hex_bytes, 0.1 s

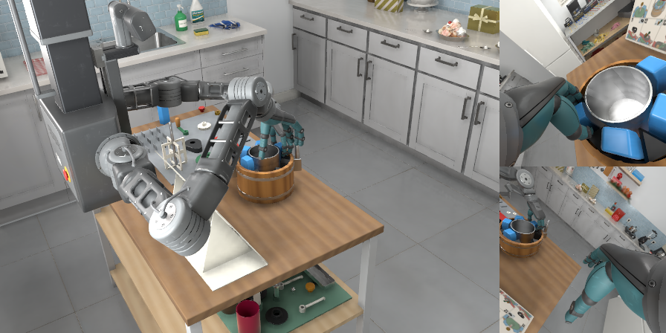R 39 641 1170, 0 100 0, 75 0 66, 96, tips 15 -12 123, 21 106 124, 4 106 125, -13 107 122. L 62 897 1618, 0 100 1, -58 -1 81, 42, tips 14 -17 124, 24 -74 125, 6 -74 125, -10 -43 56. Base. Camera 1035, -3 51 86, 100 6 0

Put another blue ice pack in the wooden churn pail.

8008008008008008000008008008008008008008008008008008008008008008008008008007F48008188007FE7E28008027D9801800800800800800800
